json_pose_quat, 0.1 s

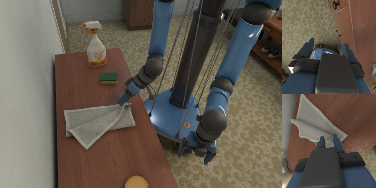R 570 -175 65, 38 -43 -82, -92 -4 -40, 30. L 656 200 37, 7 0 -100, 20 -98 2, 94. Camera 1071 121 737, -63 -26 -73, -46 89 8
{"right": {"position": [0.570, -0.175, 0.065], "rotation": [0.014, 0.657, -0.691, 0.300], "gripper": 0.030}, "left": {"position": [0.656, 0.200, 0.037], "rotation": [0.005, 0.994, 0.102, 0.036], "gripper": 0.094}}

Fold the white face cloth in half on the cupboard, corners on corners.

{"right": {"position": [0.604, -0.174, 0.088], "rotation": [0.028, 0.704, -0.646, 0.292], "gripper": 0.039}, "left": {"position": [0.657, 0.200, 0.037]}}
